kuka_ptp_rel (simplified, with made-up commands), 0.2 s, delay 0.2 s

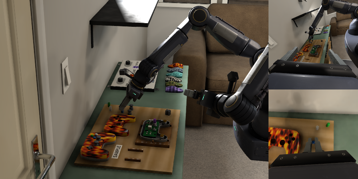R joints -1 60 11 79 110 -25 50, 672 -103 861, 52 8 -85, 16 -99 0, 11. L joints 74 7 16 107 47 97 21, 323 346 1132, 44 -86 -26, -86 -31 -40, 110. Torso joints 539. Base. Camera 358 1631 1700, 13 -91 -39, -99 -15 1

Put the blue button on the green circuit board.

R: PTP_REL {A1 -1.02, A2 -3.37, A3 1.48, A4 1.75, A5 1.64, A6 -2.85, A7 -0.17}
R: GRIP(0.3)
